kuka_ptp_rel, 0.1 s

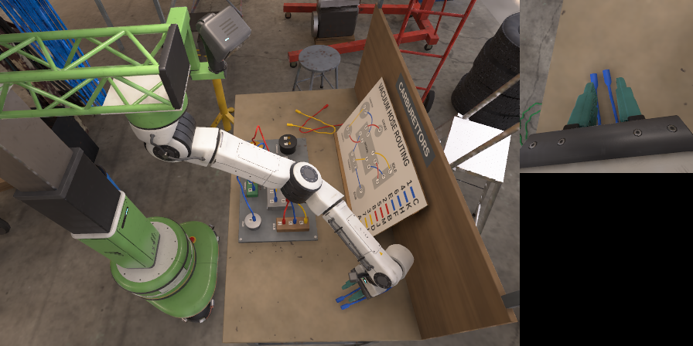R joints 3 63 86 48 86 83 109, 820 -288 73, -43 -18 -88, -39 92 0, 30. Torso joints 562. Base. Camera 591 -494 1125, -5 55 -84, 100 0 -7

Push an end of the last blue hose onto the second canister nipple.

PTP_REL {A1 -0.06, A2 -0.88, A3 0.30, A4 -0.55, A5 0.28, A6 -0.91, A7 0.35}
